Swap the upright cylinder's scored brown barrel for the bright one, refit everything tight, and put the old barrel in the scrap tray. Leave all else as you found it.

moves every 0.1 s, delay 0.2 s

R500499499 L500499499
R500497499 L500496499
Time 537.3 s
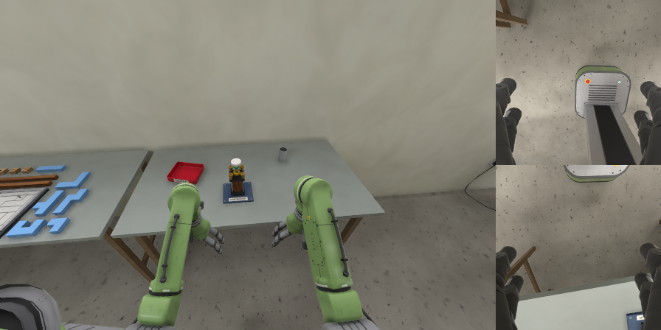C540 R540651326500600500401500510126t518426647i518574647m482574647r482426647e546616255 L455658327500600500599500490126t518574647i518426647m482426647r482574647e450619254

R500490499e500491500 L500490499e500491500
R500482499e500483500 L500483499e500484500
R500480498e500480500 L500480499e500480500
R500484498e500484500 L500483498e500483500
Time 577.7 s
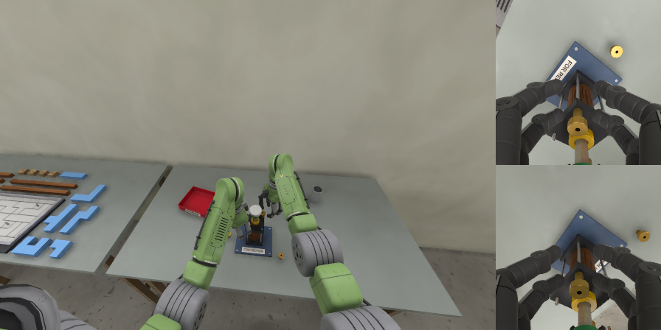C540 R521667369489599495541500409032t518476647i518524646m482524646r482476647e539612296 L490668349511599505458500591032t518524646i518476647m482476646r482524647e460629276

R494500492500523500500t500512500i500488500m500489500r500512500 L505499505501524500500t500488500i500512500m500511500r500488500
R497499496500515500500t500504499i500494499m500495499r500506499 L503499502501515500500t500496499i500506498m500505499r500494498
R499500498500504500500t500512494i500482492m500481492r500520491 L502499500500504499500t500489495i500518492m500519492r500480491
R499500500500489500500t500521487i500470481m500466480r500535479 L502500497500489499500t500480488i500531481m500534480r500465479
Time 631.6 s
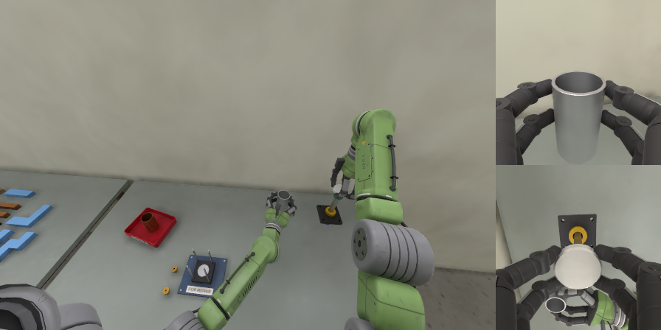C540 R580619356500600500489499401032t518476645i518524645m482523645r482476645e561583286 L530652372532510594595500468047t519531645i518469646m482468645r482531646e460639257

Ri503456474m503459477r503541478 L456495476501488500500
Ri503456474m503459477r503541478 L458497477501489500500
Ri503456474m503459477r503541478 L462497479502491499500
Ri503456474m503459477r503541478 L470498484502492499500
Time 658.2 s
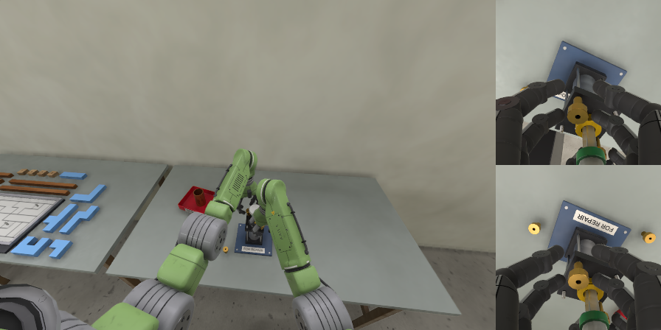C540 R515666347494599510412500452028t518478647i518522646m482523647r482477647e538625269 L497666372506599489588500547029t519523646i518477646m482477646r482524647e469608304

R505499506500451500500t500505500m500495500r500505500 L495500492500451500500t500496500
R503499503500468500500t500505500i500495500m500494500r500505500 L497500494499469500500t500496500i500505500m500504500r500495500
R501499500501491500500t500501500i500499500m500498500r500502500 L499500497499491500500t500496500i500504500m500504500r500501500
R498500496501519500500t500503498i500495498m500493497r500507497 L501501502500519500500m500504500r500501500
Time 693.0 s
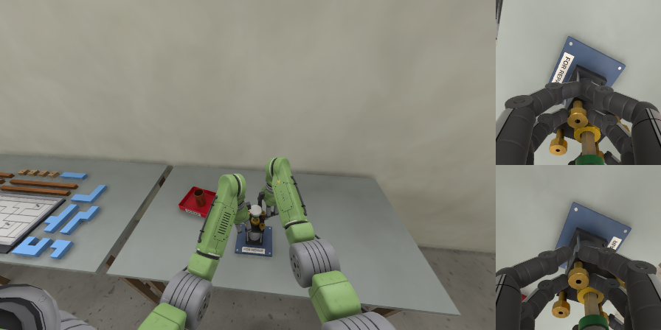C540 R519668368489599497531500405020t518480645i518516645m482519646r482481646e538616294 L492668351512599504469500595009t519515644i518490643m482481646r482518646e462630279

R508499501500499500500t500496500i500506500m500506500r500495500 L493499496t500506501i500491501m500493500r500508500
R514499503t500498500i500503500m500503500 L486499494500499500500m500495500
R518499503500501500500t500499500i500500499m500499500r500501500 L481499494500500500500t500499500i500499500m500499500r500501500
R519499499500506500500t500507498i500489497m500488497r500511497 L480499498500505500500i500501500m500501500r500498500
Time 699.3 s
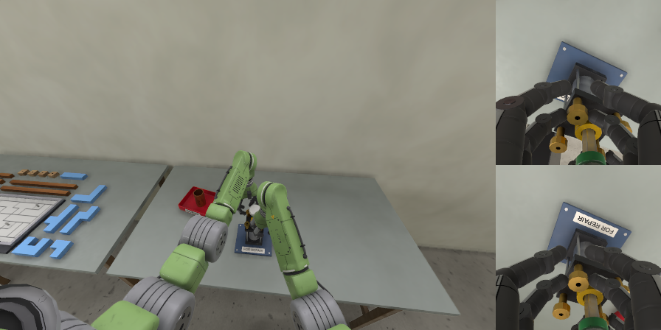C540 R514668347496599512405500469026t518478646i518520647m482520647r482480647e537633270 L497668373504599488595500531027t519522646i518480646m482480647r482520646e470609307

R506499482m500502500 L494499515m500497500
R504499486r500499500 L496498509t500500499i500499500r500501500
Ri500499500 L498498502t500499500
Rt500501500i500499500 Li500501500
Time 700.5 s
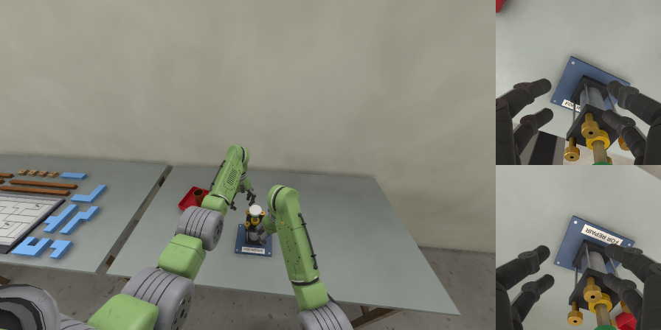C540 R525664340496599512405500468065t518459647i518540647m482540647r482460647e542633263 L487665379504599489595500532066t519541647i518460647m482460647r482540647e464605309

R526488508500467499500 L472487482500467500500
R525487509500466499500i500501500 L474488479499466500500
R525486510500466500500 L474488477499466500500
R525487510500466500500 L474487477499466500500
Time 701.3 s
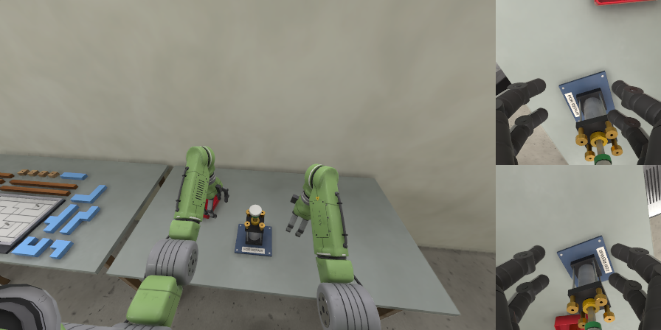C540 R548653348489599503466499406069t518457647i518543647m482543647r482457647e551616274 L463653364512599498533498594069t519543647i518457647m482457646r482542647e451615291

R508496503500489499500 L493497493499490501500
L498498497
R500499499501500500500
hold
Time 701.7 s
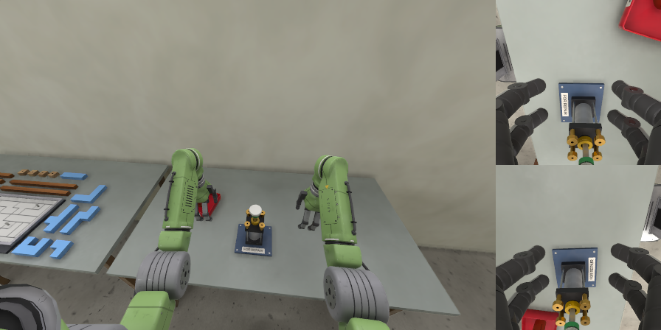C540 R553651350488599500490499400069t518457647i518543647m482543647r482457647e552612277 L458651360512599499510499600069t519543647i518457647m482457646r482542647e450615288

hold
hold
hold
hold
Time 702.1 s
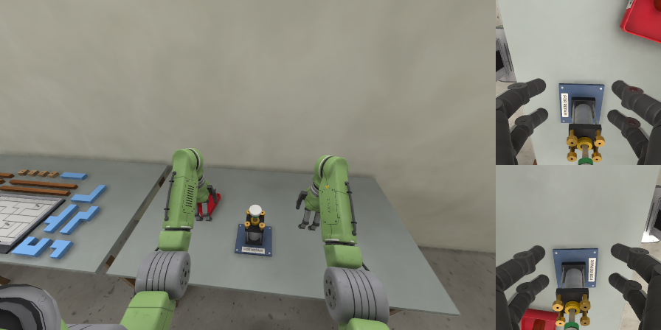C540 R553651350488599501490500401069t518457647i518543647m482543647r482457647e552612276 L458651360512599499510500599069t519543647i518457647m482457646r482542647e450615288

hold
hold
hold
hold
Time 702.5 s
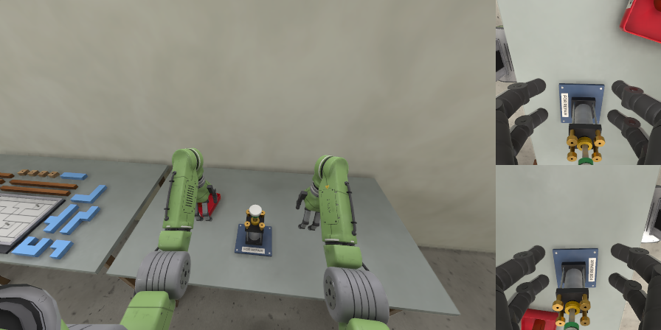C540 R553651350488599501490500401069t518457647i518543647m482543647r482457647e552612276 L458651360512599499510500599069t519543647i518457647m482457646r482542647e450615288

hold
hold
hold
hold
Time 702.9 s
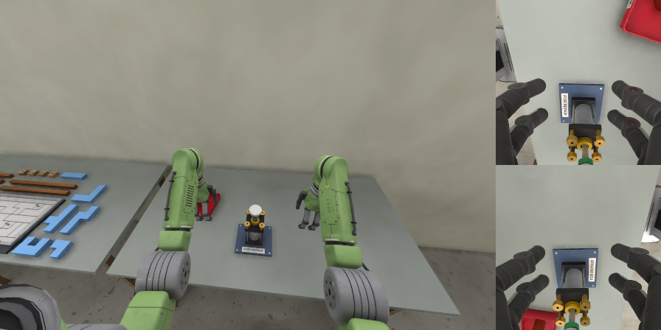C540 R553651350488599501490500401069t518457647i518543647m482543647r482457647e552612276 L458651360512599499510500599069t519543647i518457647m482457646r482542647e450615288

done
